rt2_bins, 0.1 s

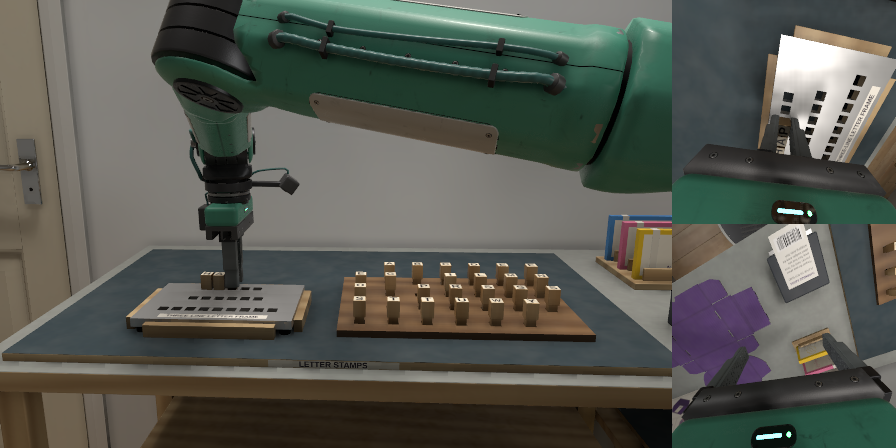R 574 65 246, 0 0 -100, 0 100 0, 110. L 379 820 53, 1 -1 -100, -97 -25 -1, 16. Base. Camera -357 418 320, 93 30 -22, 30 -95 -1

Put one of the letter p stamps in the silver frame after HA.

0 128 128 128 128 128 128 0 128 128 127 128 128 128 255 128 128 128
